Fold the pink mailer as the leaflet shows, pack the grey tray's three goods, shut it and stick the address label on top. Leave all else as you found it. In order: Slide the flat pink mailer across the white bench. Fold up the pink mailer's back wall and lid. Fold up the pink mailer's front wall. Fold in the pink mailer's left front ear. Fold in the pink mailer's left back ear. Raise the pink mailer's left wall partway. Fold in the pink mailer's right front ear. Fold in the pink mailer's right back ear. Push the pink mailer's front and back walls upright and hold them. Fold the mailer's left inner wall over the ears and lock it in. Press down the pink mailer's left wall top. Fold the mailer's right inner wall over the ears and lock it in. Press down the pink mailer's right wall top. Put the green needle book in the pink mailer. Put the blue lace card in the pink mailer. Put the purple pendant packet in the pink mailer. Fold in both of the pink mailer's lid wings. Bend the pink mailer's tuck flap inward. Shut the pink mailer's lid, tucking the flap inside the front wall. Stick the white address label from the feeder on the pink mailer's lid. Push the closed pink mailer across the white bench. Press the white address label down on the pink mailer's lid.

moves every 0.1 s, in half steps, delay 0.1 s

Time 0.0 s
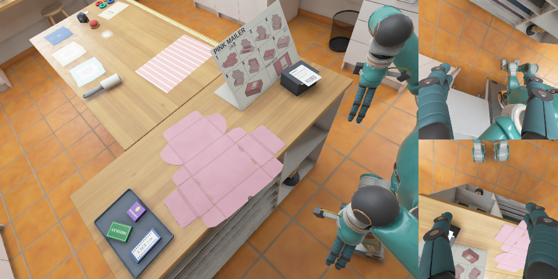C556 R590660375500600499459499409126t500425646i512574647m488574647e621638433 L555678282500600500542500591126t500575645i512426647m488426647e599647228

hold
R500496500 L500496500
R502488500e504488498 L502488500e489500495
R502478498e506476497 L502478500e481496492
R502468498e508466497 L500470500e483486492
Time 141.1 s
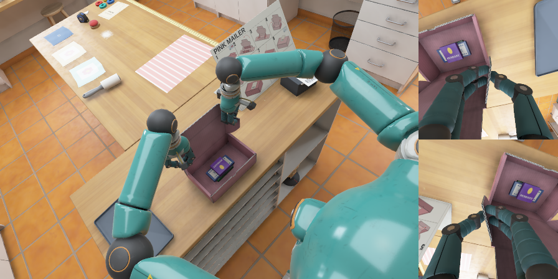C556 R490670378494600507450503414000t500489645i512502646m488507646e565632386 L449670339494600507410497456000t500508645i512494646m488492646e436630263

R502506480505534514500 L520504498513466505500
R502506480505534514500e511500505 L520504498514468505500
R500506482505532514500 L518506498514468505500
R500508482505532514500 L516506499514468505500
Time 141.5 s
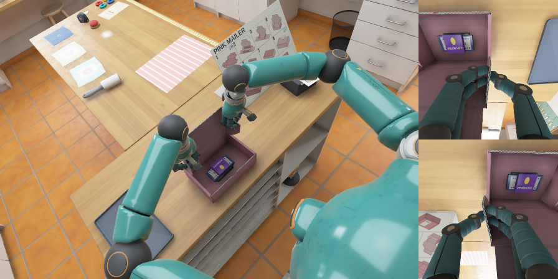C556 R490672374488598513429500429000t500489645i512502646m488507646e567633387 L453671338488598513424500435000t500508645i512494646m488493646e435631261

R500508484507530515500 L518506498517470506500
R508514479514520521500 L521512490521480512500
R518522476520508524500 L522520482524492520500
R522526476525500526500 L522524478526500524500e491508469
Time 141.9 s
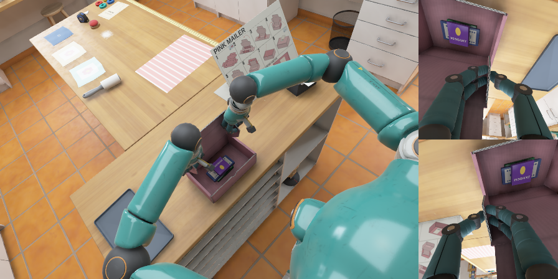C556 R491673371480595523417495445000t500489645i512502646m488507646e570634388 L456673337479595522439505421000t500508645i512494646m488493646e434632259

R520530476527498526500 L522526478527502526500
R518532478529498525500 L520528480527502526500
R518534478526498524500 L520532482527500526500
R516534482526500524500 L519530484527500526500
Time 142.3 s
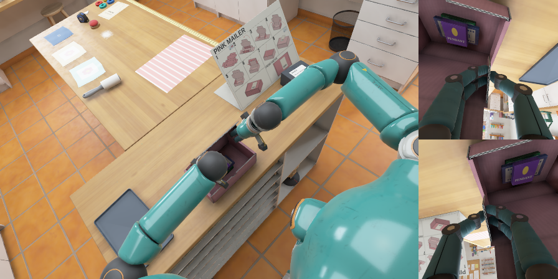C556 R495679366463584540418490444000t500490645i512503646m488507646e575638389 L460678333463584540438509422000t500508645i512494646m488493646e432635253

R514536483527500526500 L517532484527502526500
R513536485527498526500 L515534487527502526500
R511536487529498525500 L513536489527500526500
R509538487529500525500 L511538491527500528500
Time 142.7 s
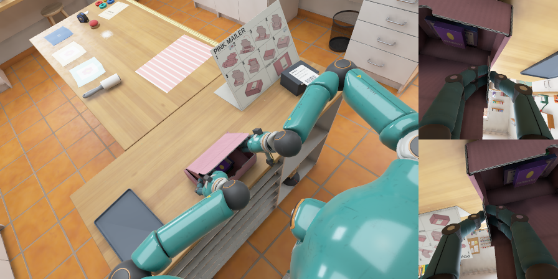C556 R498685363449566555420487442000t500490645i512503646m488507646e576646389 L463685330449566555436513425000t500508645i512493646m488493646e432643253

R507534489524500522500e487542489 L509534493524500524500
R500508498507500505500 L504506498507500505500
R495480507487500487500 L497478506487500487500
R489466511478500476500i500491495m500491496 L489464511476500480500e489442495
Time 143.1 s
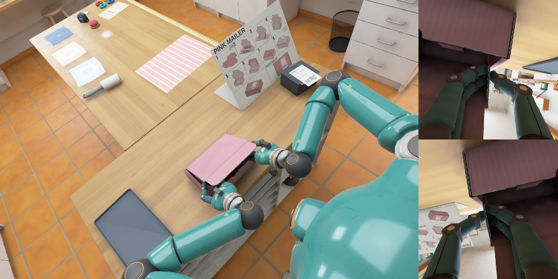C556 R500691362442551563422485440000t500490645i512503646m488507646e574653387 L464690328442551563434516426000t500508645i512493646m488493646e434652254

R487466513475500474500 L487466513472500477500
R485466513473500474500 L485466515471500475500
R485466515474500476500 L485466515473500474500
R484470518474500476500 L486466517476500476500
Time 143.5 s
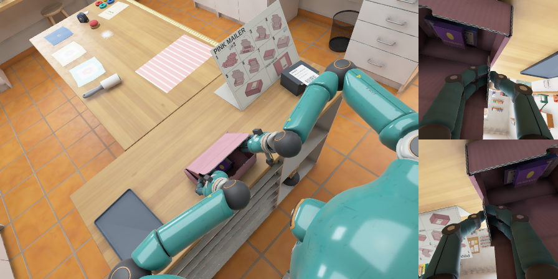C556 R498684364452571552419488442000t500490645i512503645m488507646e576644389 L462683330452571551436512424000t500508645i512493646m488493646e432641253

R484472518476500478500 L486470517478500478500
R489482511485500485500 L491482511485500485500
L496494504
hold
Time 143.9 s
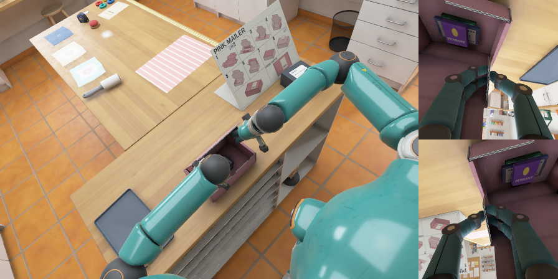C556 R495678367464585539418491444000t500490645i512503645m488507646e575638389 L460678333464585539438510422000t500508645i512493646m488493646e432635253

hold
Rt500507497i500496498m500496498 Lt500492497i500504499m500505498
Rt500501500i500499500m500499500 Lt500499500i500501500m500501500
R500500498t500498500i500501500m500502500 Lt500502500i500499500m500498500
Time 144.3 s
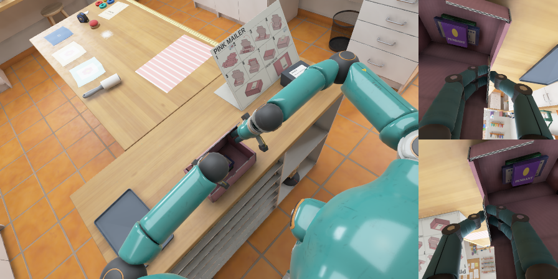C556 R495678367464585539418491444000t500489645i512503646m488507646e575638389 L460678333464585539438509422000t500508646i512493646m488493647e432635253

Rt500497500i500503500m500503500 Lt500503500i500497500m500497500
Rt500497500i500504500m500504500 Lt500503499i500496499m500496499
Rt500494499i500511500m500508500 Lt500506499i500491500m500492500
Rt500493500i500511501m500507500 Lt500514498i500486500m500486500
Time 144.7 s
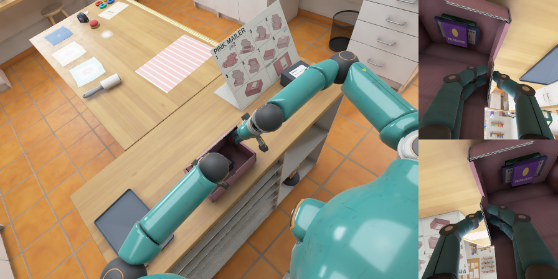C556 R495678366464585539418491444006t500485646i512506646m488510646e575638389 L460678333464585539438509422007t500514646i512490646m488490646e432635253

Rt500494500 Lt500514498
Rt500495500i500505501m500503500 Lt500512498i500491500
Rt500501500 Lt500503500
Rt500503500 Lt500498501
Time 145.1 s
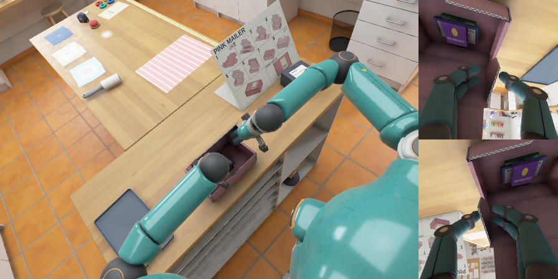C556 R495678366464585539418491444021t500478645i512516646m488516646e575638389 L460678333464585539438509422034t500529644i512478646m488477647e432635254

Ri500501500 Lt500496501
R502494498 L502494496
R505484493 L507484493
R513474493t500501500 L507474487
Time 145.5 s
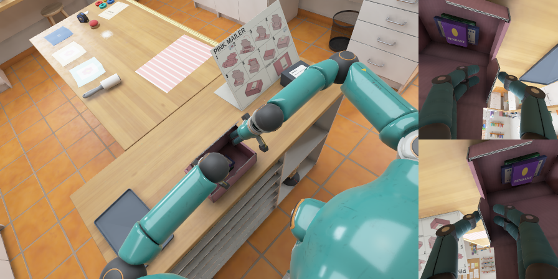C556 R495678366464585539418491444019t500481646i512517647m488517646e575638389 L460677333464585539438509422032t500525645i512476646m488476647e432634253

R524470494 L504470478
R535474509 L487474465
R549486534 L461486453
R561498551 L443498445
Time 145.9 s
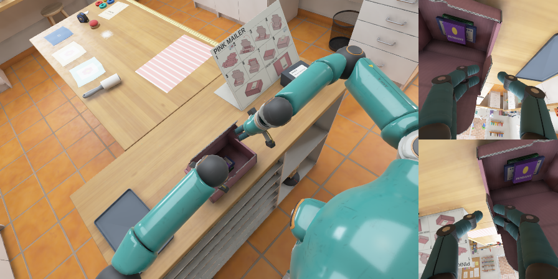C556 R501672367464585539418491444018t500482645i512517647m488517647e578634390 L459671327464585539438509422032t500525645i512476646m488476647e431631250

R564502558e597486509 L438500442e491484402
R547506554494494501500 L453494452503496492500
R520514546486482499500 L479486472506490479500
R500522546478474500500 L497482484509486469500
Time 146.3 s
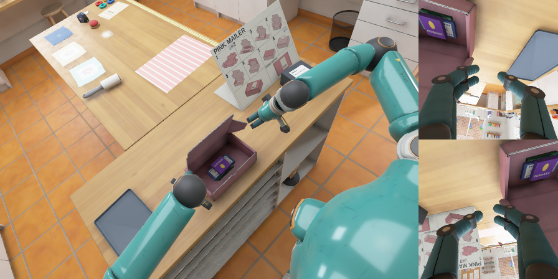C556 R512673378462586535420489441018t500482646i512517647m488517646e598632392 L448670316467585540440513421032t500525645i512476646m488476647e430628230

R492522547476472502500 L503478488509486467500
R490522545476472502500 L503478488509484467500
R488520543478470502500 L505478487511484465500
R478522542478470502500 L503478488511486465500
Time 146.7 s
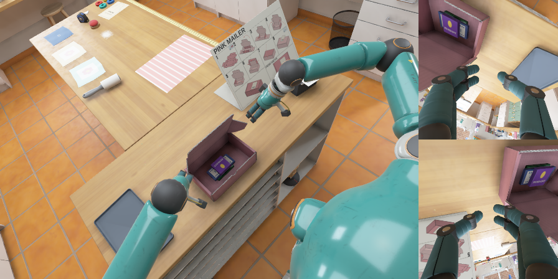C556 R510677387457589511434477429018t500482646i512517647m488517646e609634391 L449666314484589543454532417032t500525645i512476646m488476647e430626221

R464524540476472502500 L505478487509486467500
R445526537476472502500 L505478491509484467500
R427528537478470502500 L508480495511484465500
R413530532480472502500 L510480499511486465500
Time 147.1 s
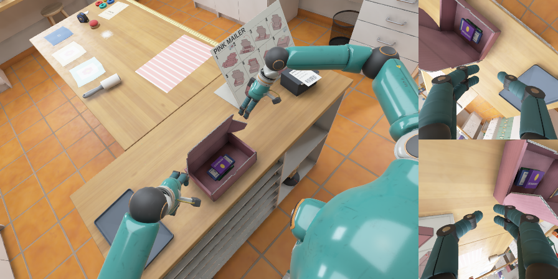C556 R501682395455588486450462422018t500482646i512517647m488517646e603641392 L451661312501587549474547416032t500525645i512476646m488476647e432625213

R408534523482474502500 L512478503509486467500
R410540506486480501500 L515476511509486469500
R414550484492488501500 L520476518511484467500
R419554467496494500500 L524476524511484467500
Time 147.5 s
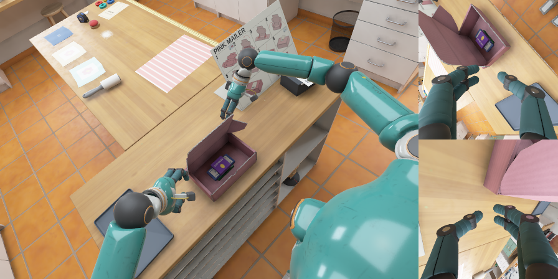C556 R482690397459585466465451420018t500482646i512517647m488517646e578648389 L454656313516581556496557418032t500525645i512476646m488476647e433624208

R426552461498496500500 L527476526511486467500
R436544458 L529476527511486465500e498504502
R449534453e460510478 L529476529511484465500
R466522459e479506488 L531478533511484467500
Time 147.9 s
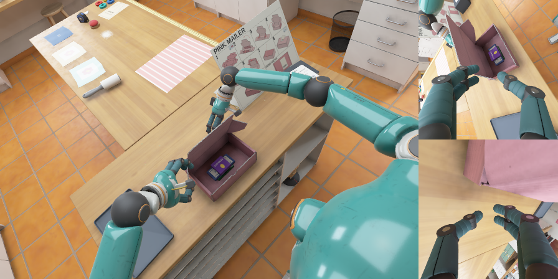C556 R467701388460584463467449420018t500482646i512517647m488517646e561653382 L461651319529571564520561423032t500525645i512476646m488476647e433626209

R484508479500500502500 L540482540511486467500
L549488554509486467500
L561494569509486471500
L572502578510488473500
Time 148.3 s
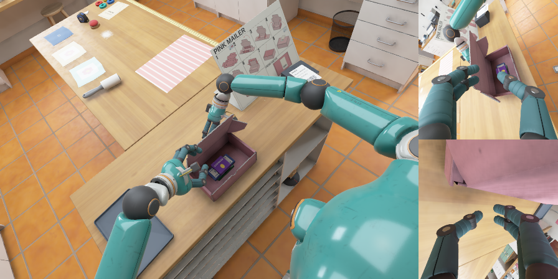C556 R464702384459584463468449420018t500482646i512517647m488517646e558654380 L470647329538558572543558431032t500525645i512476646m488476647e431629214

L576508581510488475500e490520583
L562506564508490479500e497514571
R500500500 L533502533e499508536
hold
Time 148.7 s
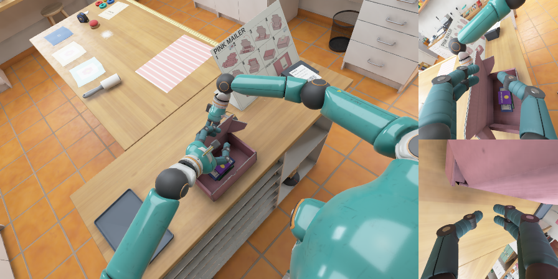C556 R464702384459584463468449420018t500482646i512517647m488517646e558654380 L484647344541548578557553437032t500525645i512476646m488476647e429633230

L498502498500500500500
hold
hold
hold
R513490515t500497500i500504500m500503500 L483498486499510512500t500501500i500499500m500499500
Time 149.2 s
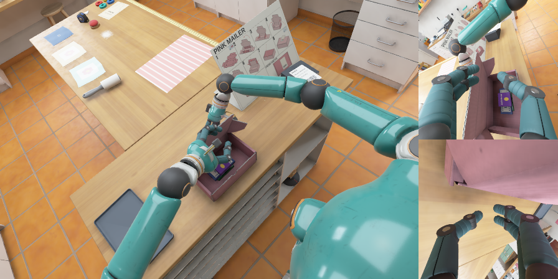C556 R464703384459584463468449420018t500482646i512517647m488517646e558654380 L484647344541547578557553437032t500525645i512476646m488476647e429634231

R527482528502500498500t500492500i500508500m500508500 L467498471496520522500
R533476535 L460496464494524527500
R531476533502498500500 L463496465496526526500
R533474529504498500500 L465496465496526526500
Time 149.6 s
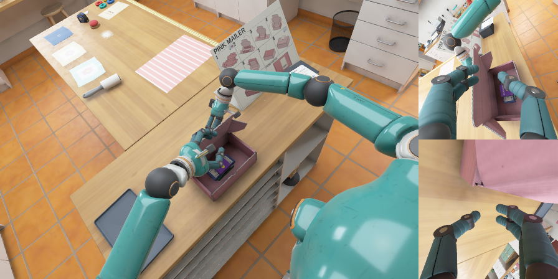C556 R468699389460584464467450420030t500476646i512523647m488523646e561652382 L479647339543554572542558431033t500526645i512476646m488475647e429632228

R536474521506498497500 L467496467494526527500
R538472519508498497500 L469498471494526527500
R540470518508498499500 L472500477496526526500
R540468516508498499500 L476504482496524526500
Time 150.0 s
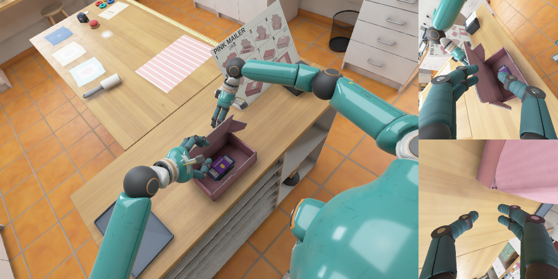C556 R476694394461586467468454417034t500474646i512525647m488525647e568649386 L471647332544565562516562423034t500526645i512475646m488475647e430631225

R537466513508498497500 L481506486495524529500
R535466511508498497500e531472513 L483508490495526529500
R535464509510498497500 L483508492496526526500
R532462501512496497500 L485510491496524526500
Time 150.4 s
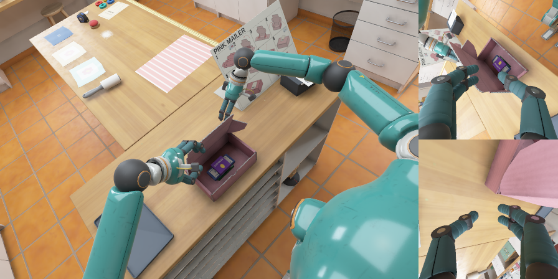C556 R484687397462588472469460414034t500474646i512525647m488525647e576645389 L467648328540575552489561421034t500526645i512475646m488475647e430630228

R527458491514496497500 L485510493495524529500
R525456490514496497500 L486510495495524529500
R525456490514496497500 L487512495496524526500
R525456488516496497500 L489512495496524526500e501486514
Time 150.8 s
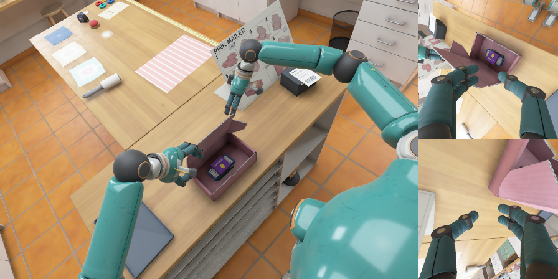C556 R490678397465592480470469410034t500474646i512525647m488525647e582639391 L463650326533584543463554424034t500526645i512475646m488475647e430628232

R525454486516496497500 L487510493494526527500
R525456486514496495500 L487510495494526527500
R523456486516496497500 L490510497496524526500
R520464482516496497500 L490512497497524528500
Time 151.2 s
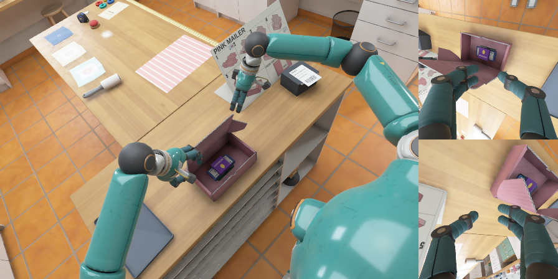C556 R496668394468594490472481406034t500474646i512525647m488525647e587633392 L460653325523591536440542432034t500526645i512475646m488475647e430626236

R516470476516494497500 L490512497497524528500
R516476476516494497500e506472497 L490512497496524526500
R514480475516496497500 L492514499496526526500
R509488469518496496500 L492512501497526528500
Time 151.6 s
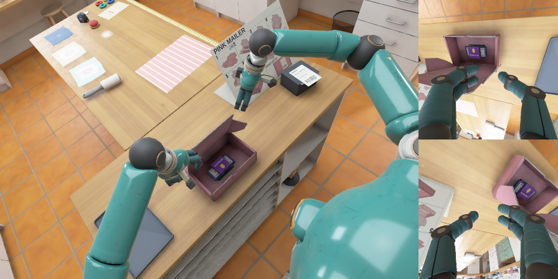C556 R500662390470595501475493403034t500474646i512525647m488525647e589628391 L458656324510595530422526444034t500526645i512475646m488475647e430625239

R505500465518496494500 L492514503494524527500
R501504464516496495500 L493512507494524527500
R501506466516496497500 L495514509496524526500
R501508464516496497500 L497514512497524528500
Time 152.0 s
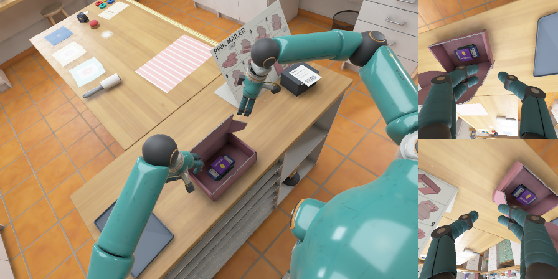C556 R501661383473595512478506403034t500474646i512525647m488525647e588625391 L456659325496596527409507459034t500526645i512475646m488475647e431624243

R500508462516494497500 L500514516497526528500
R498508462518494496500 L500514518496526526500
R499508466516496497500 L500514516496522524500
R500506478510498497500 L499508510498514516500
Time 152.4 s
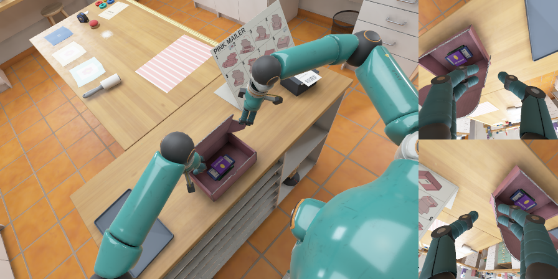C556 R501662376475594524482519404034t500474646i512525647m488525647e584624390 L455662328481594527404487477034t500526645i512475646m488475647e432624248

hold
hold
hold
R489520507498502502500t500505500i500495500m500495500 L498522516502496500500t500496500i500504500m500505500
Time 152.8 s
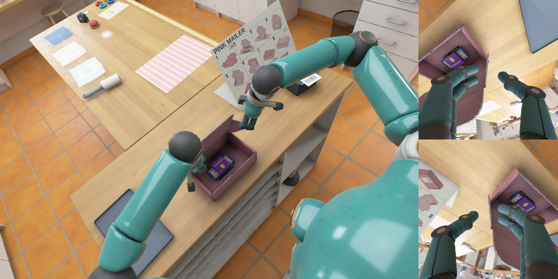C556 R502663373476593528483524404034t500474646i512525647m488525647e582623390 L455663330476593527404480483034t500526645i512475646m488475647e432624250

R477540512498504504500 L497540530504492500500
R477544514t500505500i500495500 L493542531t500496500m500505500
R481530512t500505500i500495500m500495500 L492530521t500496500i500504500m500505500
R491516507t500505500i500495500m500495500 L495518509500498500500t500496500i500504500m500505500
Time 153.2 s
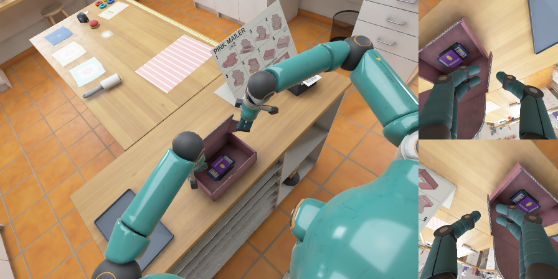C556 R498669375475593527481523404025t500478645i512521647m488521647e580627390 L454669334475593528404480480026t500522645i512479646m488479647e433627253

R496508500t500505500i500495500m500495500 L498508502t500496500m500505500
Rt500505500i500495500m500495500 L498502502t500496500i500504500m500505500
R498502502500504500500t500505500i500495500m500495500 L498500502500498498500t500496500i500504500m500505500
R494498503492514499500t500505500i500495500m500495500 L499498506499488492500t500496500m500505500
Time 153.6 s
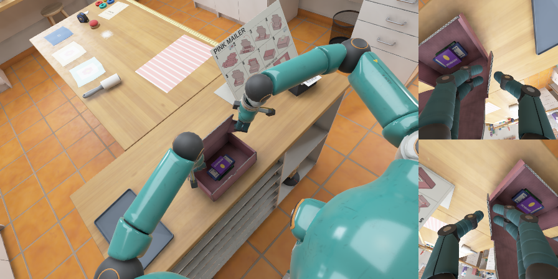C556 R497672376474593527481523405014t500484645i512515647m488516647e579628390 L453671336475593528404480479017t500518645i512483646m488485647e433629254

R490494503486524497500t500505500i500495500m500495500 L499494510497476486500t500496500i500504500m500505500
R488492503482528498500t500505500i500495500m500495500 L497492514494470482500t500496500i500504500m500505500
R486492505482530498500t500505500i500495500m500495500 L498492516496470482500t500496501m500505500
R486492503484532498500t500500499i500495500m500499500 L497494514497470484500t500496501i500504501m500505500
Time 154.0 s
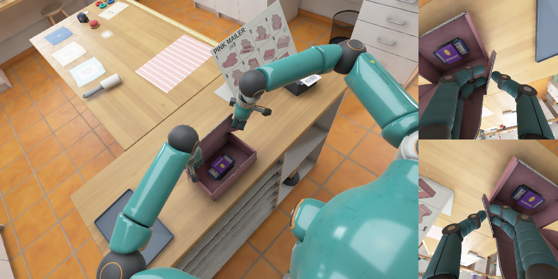C556 R495671376480595522467515407004t500489646i512510647m488511647e576628389 L453670338480595522407488465008t500513645i512487646m488490647e434629257

R488494499488532499500t500503498i500498499m500496498 L499494510497470488500t500501500i500504501m500505500e508492519
R490496497490534501500t500509495i500495497m500492496e486492495 L501496508499472490500i500504500e505492514
R491498495492534505500t500515493i500492495m500489495 L505500508501474494500i500506500m500502499
R493498495494536505500t500516493i500492496m500489495 L507500505504474496500t500492498i500503499m500504498
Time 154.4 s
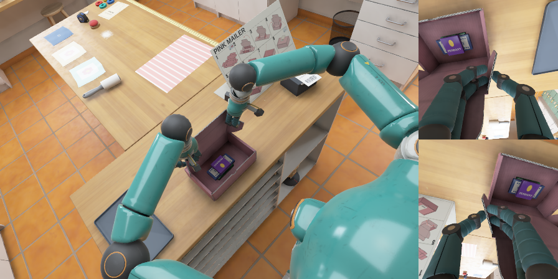C556 R492670376485598516446506416001t500490645i512505646m488510647e572628388 L453669340485598517416496446005t500514646i512491647m488493648e435628261

R493498493495534507500 L507500505504474496500t500486495i500506497m500508496
R495500490497532508500 L506502503506474497500t500481492i500508495m500512494
R499504488501530510500t500513493 L510504499508476499500i500508496m500513494
R506510481507524515500 L515510491515480507500t500485493m500513494
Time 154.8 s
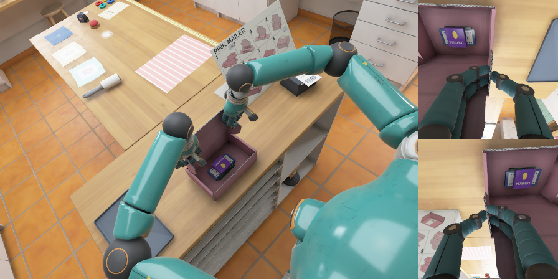C556 R491670375485597516426500433000t500492645i512505645m488509646e570628387 L454669341485597517428501431000t500511645i512495645m488495647e436628263

R516518474516518523500 L521516484523482514500m500511495
R519524472520512524500 L524522480526486518500
R521526472522506524500 L524526478526490520500
R521530472524502524500 L522530480526494520500
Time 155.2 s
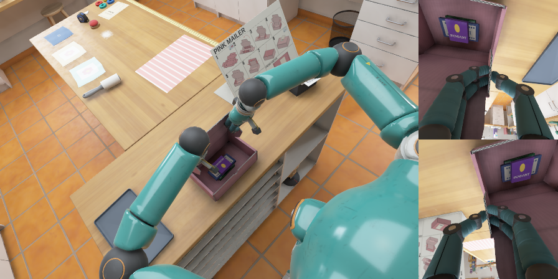C556 R493672371474592529417494444000t500492645i512505645m488509646e574630389 L458672338473592529436506424000t500510645i512495645m488495646e434630258

R522532474526498524500 L520532480526496520500
R520534476526496524500 L518536480524498520500
R518536476526496524500 L516538482524498522500
R516538478528498523500 L515540485524498522500
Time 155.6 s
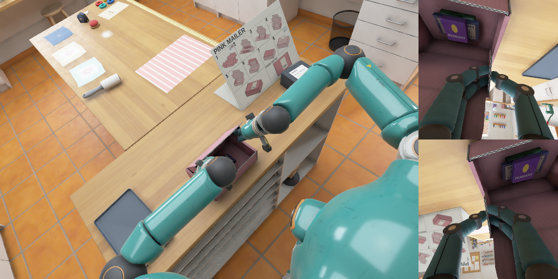C556 R498678367459579545418490443000t500491645i512505645m488508646e578634390 L462677334458578546435510425000t500510645i512495645m488495646e432634254

R514540481528498523500 L513542487524500522500
R512540483528496523500e485542493 L511544489524500522500e507546511
R511540485528496523500 L511546489524500522500e509550513
R509540487528498523500 L509546491524500522500
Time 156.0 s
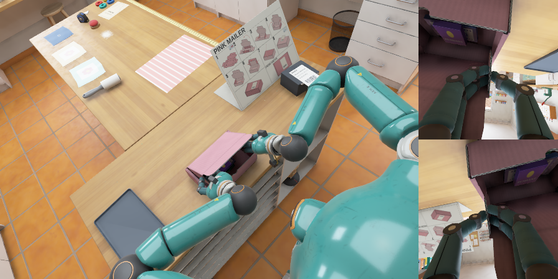C556 R500685364446560559421488441000t500491645i512505645m488508646e576643389 L465684330446559560432512427000t500510645i512495645m488495646e433643255

R509540487526498522500 L507546493522500522500
R505532489522498518500 L506538495518500516500
R503522494515498513500 L504528498513500511500
R502514496511498509500 L502520502509498505500
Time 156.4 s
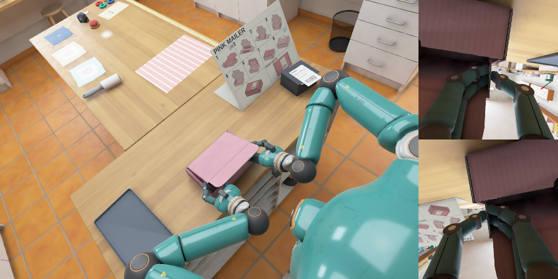C556 R502693362438540568423487438000t500491645i512505645m488508646e573654387 L466691329438538569430512430000t500510645i512495645m488495646e436654258

hold
R496488500491500493500 L497492506491498489500
R494470503480500482500 L493474509480498478500
R492460505476500476500 L491464511473498472500e485440489
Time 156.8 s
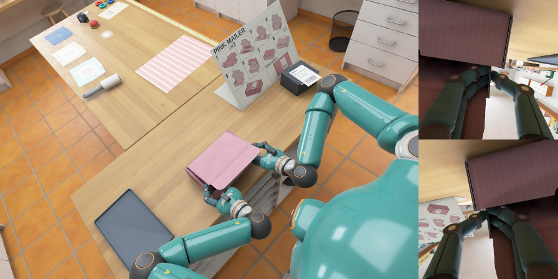C556 R502693362437537569423486437000t500491645i512505645m488508646e573655386 L466692329437536569430513430000t500510645i512495645m488495646e436656258

R491462507474500476500 L491464513473498470500e487436489
R489462509472500477500t500514494i500491496m500492497 L489466515473498470500
R487464511474500476500 L487466515473498470500
R485464513473500474500 L486468517473496470500
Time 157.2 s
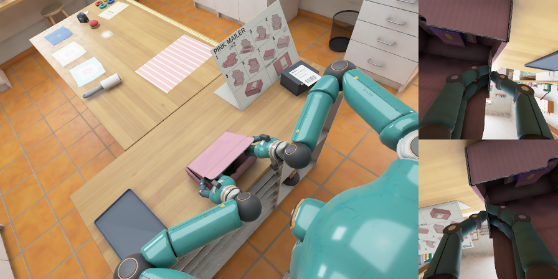C556 R500685364446559560421487441000t500491645i512505645m488508646e576644389 L465685330445558560433512427000t500510645i512495645m488495646e433643256

R483466516473500474500 L484468520473496470500
R482468518472500477500e504456502 L482470520473496470500
R481470516474500478500 L482472520473496470500
R489482509483500486500 L489482513484498479500t500486494m500512494
